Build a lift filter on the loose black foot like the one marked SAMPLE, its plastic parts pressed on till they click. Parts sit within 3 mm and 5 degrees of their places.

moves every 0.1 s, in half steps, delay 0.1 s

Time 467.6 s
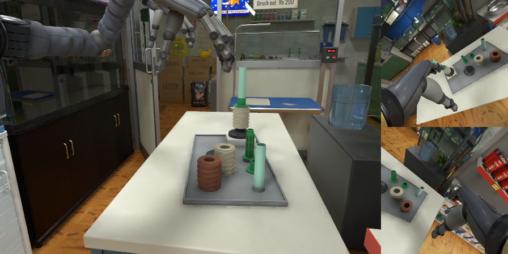C516 R500509377500600500600500491096t515488623i521606624m504606625r487607622l472604602e444485308 L484499467500600500400500509096t515512623i521394624m504394625r487393622l472396602e416497518

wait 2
Li501500500r500511501l500502501
Li502500500m501500500r500542494l502524507
Li502500500m502500500r502564467l506554496
Lr503552448l507561468
Lr502523455l504538454
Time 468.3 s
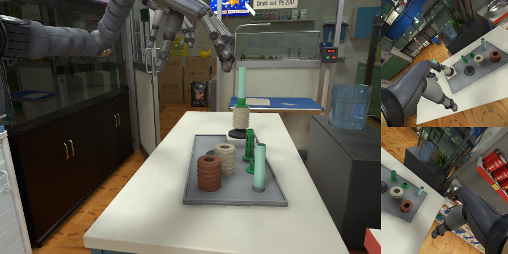C516 R500509377500600500600500491096t515488623i521606624m504606625r487607622l472604602e444485308 L484499467500600500400500509096t515512623i523395624m505394625r488449603l476436606e416497518

Lr501503476l502512463
Ll500500483
Lt500499500i501502501m500501500r500500496l501500495
L513510493500498500500t500491501i501512501m500509500l500500498
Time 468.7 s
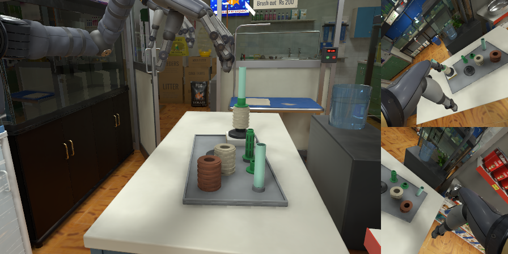C516 R500508377500600500600500491096t515488623i521606624m504606625r487607622l472604602e444485308 L484499467500600500400500509096t515512623i523394624m506394625r490460568l478461562e416497518

L532528484500494500500t500489501i500514501m500512500
L556548474500486500500t500485501i500512500m500512500
L573560465500478500500t500488500i500510499m500512500
L580568461500472500500t500487500i500511500m500512500
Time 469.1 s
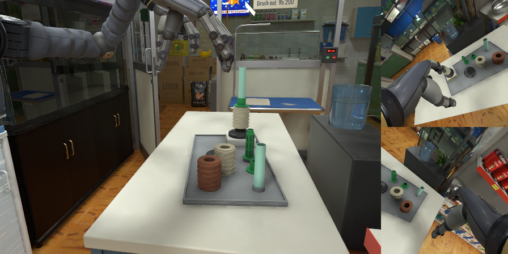C516 R500508377500600500600500491096t515488623i521606624m504606625r487607622l472604602e444485309 L491505464500600500400500504079t515501624i524409626m506405625r490460566l478461560e421500515

L580570461501468499500t500487500i500512500m500512500
L580570461501466499500t500488500i500511500m500512500
L580568461501466499500t500496500i500505500m500505500
L580570461501466499500t500498500i500503500m500505500
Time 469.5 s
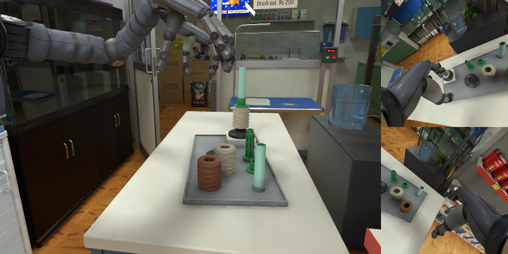C516 R500509377500600500600500491096t515488623i521606624m504606625r487607622l472604602e444485309 L508519455499600500402499482049t515485624i524422625m506420625r490460566l478461560e434506504

L581570462500466497500t500498500m500503500
L581570462500466497500t501488498i499507499m500507498r500500499l501500499e550516423
L581570462501468499500t500497500i500501500m501502500r501500500l501500500
L574568463501472499500t501486498i499507499m500507499r500500499l501500499
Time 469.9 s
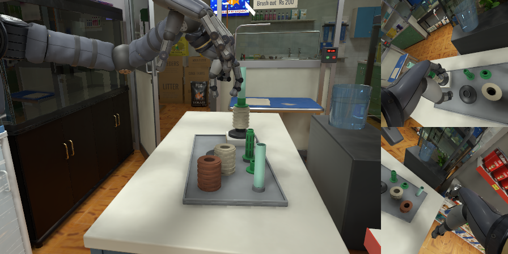C516 R500509377500600500600500491096t515488623i521606624m504606625r487607622l472604602e444485309 L525535447499600500409499458039t515480624i524426625m506426625r490460566l478461560e445511488

L566568466500476497500t499504501i501497501m500498501r500500501l500499500
L548560477500484497500
L528546488
L511528497
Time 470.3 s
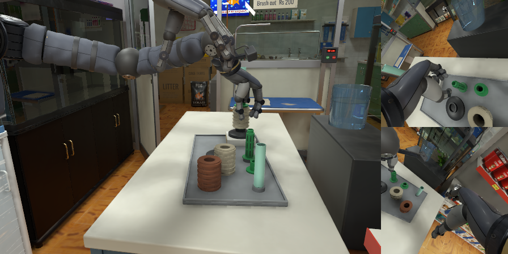C516 R500509377500600500600500491096t515488623i521606624m504606625r487607622l472604602e444485309 L540550440500600500418500443037t515478624i524426626m506427625r490460566l479460559e453514470

Ll500501500
hold
L500498500500500500500
hold
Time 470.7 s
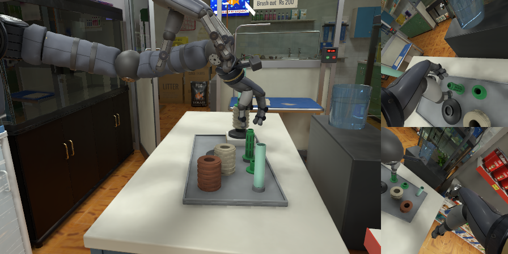C516 R500509377500600500600500491096t515488623i521606624m504606625r487607622l472604602e444485309 L541552440500600500418500443040t515480625i524426626m506426625r490460567l478461560e453515469

L500500500t500498500i500503500m500501500
L499510501t500494500i500507500m500505500
L499528501
L501538501t500495500i500507500m500505500
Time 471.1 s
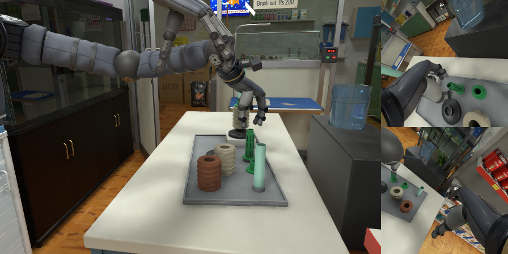C516 R500509377500600500600500491096t515488623i521606624m504606625r487607622l472604602e444485309 L541553440500600500418500443036t515478625i524429626m506427625r490460567l478461560e453515469

L500542500t500495500i500507500m500505500
L500532500t500496500i500507500m500505500
L500520500t500495500i500507499m500505500
L499510499t500498500m500505500
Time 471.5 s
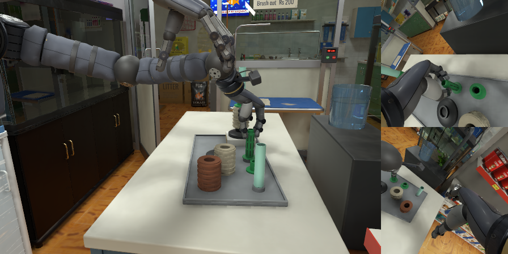C516 R500509377500600500600500491096t515488623i521606624m504606625r487607622l472604602e444485309 L541561440500600500418500443022t515472625i524437626m506434625r490460567l478461560e452519469

Lt501500500i499501500m500505500
Li499501500m500505500
Lt501493498i499503499m500501499r500500499
R500500500 Lt501487497i499506498m500502498r500500497l501499498
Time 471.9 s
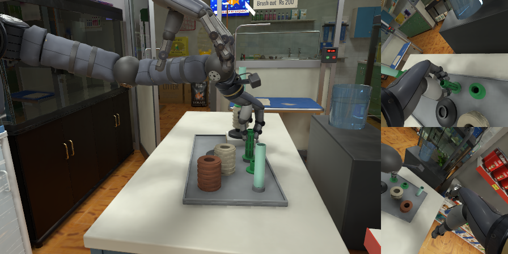C516 R500508377500600500600500491096t515488623i521606624m504606625r487607622l472604602e444485309 L541562440500600500418500443019t515473625i524439626m506439626r490460567l478461560e451519469

Lt501482495i499508497m500504497
Lt501486496r500500497l501499497
Lm500505498r500500497
Lr500500497l500500498
